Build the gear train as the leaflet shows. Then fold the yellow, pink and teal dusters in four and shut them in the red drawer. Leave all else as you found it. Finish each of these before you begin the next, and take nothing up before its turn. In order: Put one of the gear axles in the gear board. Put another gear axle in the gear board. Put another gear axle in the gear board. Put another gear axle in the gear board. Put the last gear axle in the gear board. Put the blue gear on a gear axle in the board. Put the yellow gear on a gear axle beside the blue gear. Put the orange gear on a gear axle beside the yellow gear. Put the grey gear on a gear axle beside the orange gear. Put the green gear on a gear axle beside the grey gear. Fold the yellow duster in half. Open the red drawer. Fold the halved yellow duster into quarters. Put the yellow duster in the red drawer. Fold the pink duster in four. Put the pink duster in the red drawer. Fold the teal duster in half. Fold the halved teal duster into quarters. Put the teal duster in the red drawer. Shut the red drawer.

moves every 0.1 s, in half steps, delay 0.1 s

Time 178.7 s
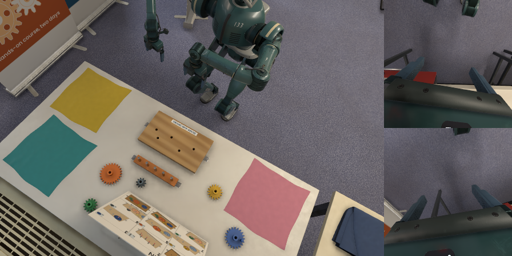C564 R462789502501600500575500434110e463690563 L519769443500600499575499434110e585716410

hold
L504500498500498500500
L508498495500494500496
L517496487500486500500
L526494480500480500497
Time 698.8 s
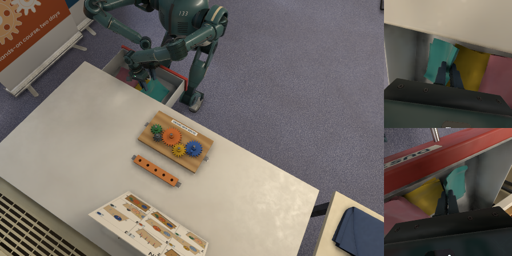C564 R461807472518588455579461454004e388721514 L449808451527591470421539547011e495719448

R485514507 L485512509
R485514507500500502500 L485512507500500502500e494518504
R485512507 L485512509e498524500
R485508509 L487510507e498524500
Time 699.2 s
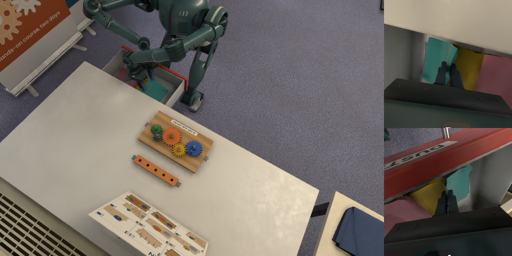C564 R458810474516588456580462454004e386723516 L446811453526592471420538547011e493722449

R487504507e489516517 L487506507
R489504507e489518517 L490502505
R492502503e491512513 L492502503
Re496502506 L496502504
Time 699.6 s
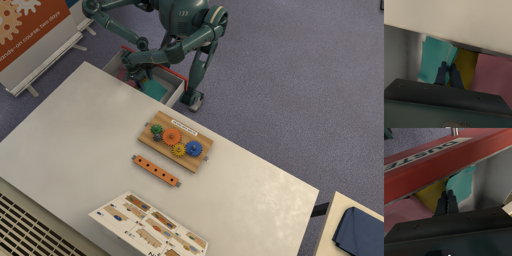C564 R455811475516588456580462453004e384725519 L444812454526592471420538547011e492726450

R498500502
hold
hold
hold
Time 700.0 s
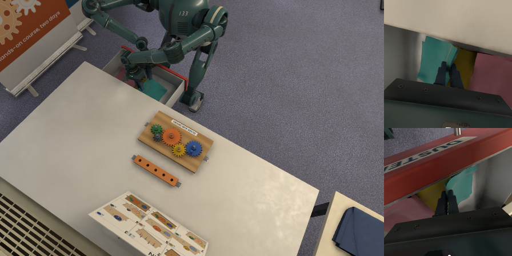C564 R454812476516588456580462453004e383726520 L443812455526592471420538547011e492726451

hold
R498498500502500500503 L498500502
R496498500502500500510 L496500502502500500510
R494500502 L496498504502500500504
R494500504500500500510 L494498504500500500511
R494498506e491506513 L492498505
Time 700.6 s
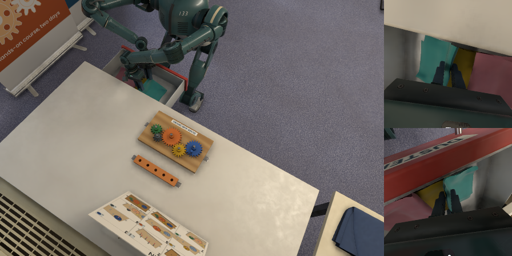C564 R454811476516589457580463453014e383725520 L442812455526592471420537547021e491726451

R492498505500500500508e489510517 L492498505500500502516
R487498509500500502500e488508519 L487496507
R483496511500500504506 L483496509502500502505
R479494512502500504500 L479494512502500502500
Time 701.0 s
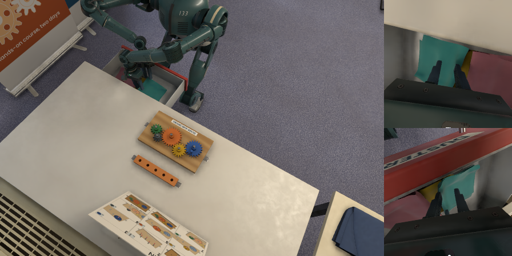C564 R452811477516589457580463453031e381726523 L441812456525592471420537547031e490726452

R477492512504500504504e488492523 L479492514502500504504
R479490514504500504500 L479490514504500506500
R481484513506500506500 L479484512505500508500
R481478511507500511500 L481478511507500511500
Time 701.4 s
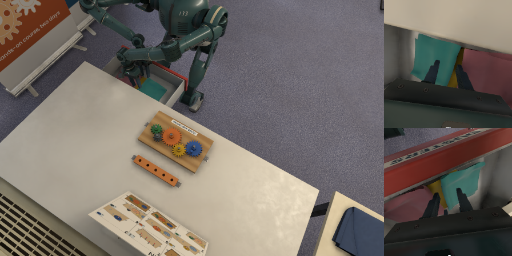C564 R447809480513590458581466453041e378725528 L436810459523594473419534548040e489727454

R483472511507500515503 L483472509507500513504
R487468511509500515500 L485468509507500515500
R489462507509500513500 L487462507507500515500
R498454502507500511500 L498454504507500513500
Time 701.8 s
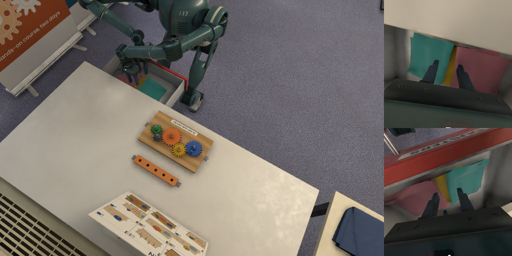C564 R444804482505593463584476451044e380717528 L432805461514596477416524549044e491723452

R508446501505500510500 L506446500507500511500
R514438499507500511500e529440484 L512438497507500511500
R516436497507500511500e533438485 L514438495507500509500
R521436494507500511500e535442485 L521436494507500509500
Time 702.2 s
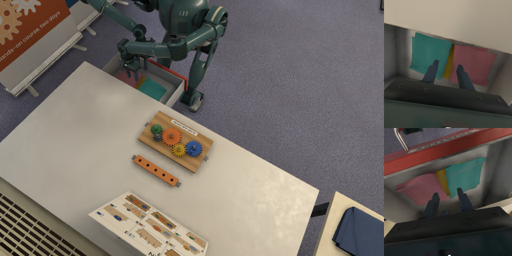C564 R444793483497595468586486450044e384707526 L433794461506598482415514550044e497716447

R527436490505500510500e538448481 L527436492505500510500
R533434487505500510500e542452479 L531436486505500510500
R533438487507500509500e544456479 L531438486505500508500
R527452490506500506500 L527450488506500506500
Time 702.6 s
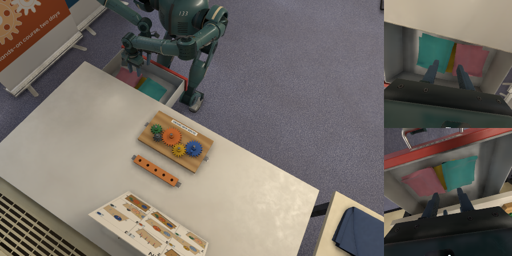C564 R449779480489595471586495450044e392695522 L438780459498599486414505550044e508709442

R521464494504500506500 L521464492504500506500
R510482497 L510484495
L502496498502500500500
hold
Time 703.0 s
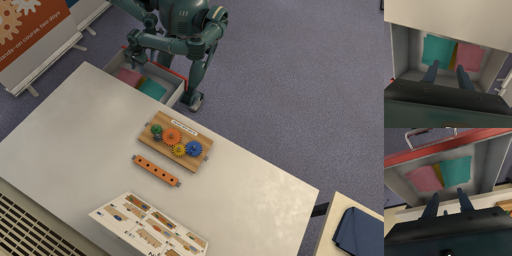C564 R454771479485595474586500450044e398689520 L443772458493599489414500551044e516705439

R500500500
L502500500
R502502502500504498500 L508496499
R502504504502508498496 L516492495502500498505
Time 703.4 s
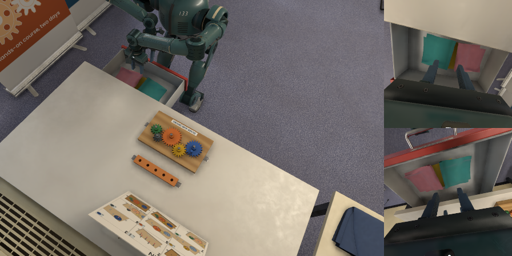C564 R454771479485595474586500450044e398689520 L442772458494599490414500551044e515705439

R505506510502516496500 L529486490
R507508515502522494495 L543482485504500498508
R508510521505528492500 L556474482506500496500
R510510523507532490495 L562472481506500494506
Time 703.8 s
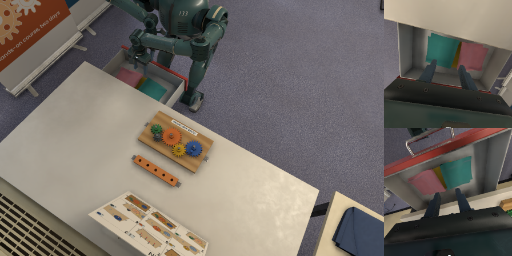C564 R455772481485596477580498441036e398690519 L448770456495600492414500551054e521704437

R512510525505536490500 L564470479506500494500
R510512523505536490496 L564472479506500494505
R510512523505534490500 L564472479506500496500
R510512523505534490496e502500498 L564474483504500496506
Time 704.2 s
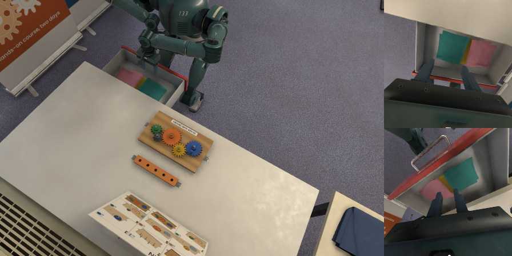C564 R457775486487598485563496422027e399690518 L462763452498600496414500551065e535703434

R512510523507534490500e504498498 L561478487
R512510523507534490496e500500498 L559482491500500500505
R510512523505534490500e498504500 L557486492
R510512523505534490496e496504500 L555488494498500500506
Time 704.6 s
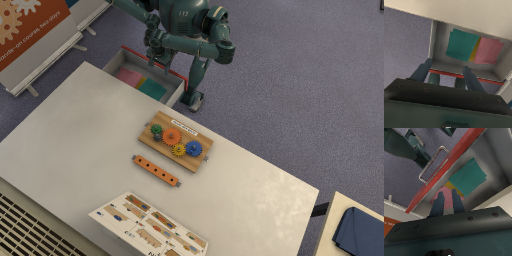C564 R459777491490599492541496409019e399691517 L475759449499600498414500551076e548702433

R512512523505536490500e496504500 L553488494496500500500
R512510523505536490496e496504500 L553488494496500502505
R510512523507534490500e498504500 L555490494496500502500
R511514519505534492500e498504498 L555488494496500502506
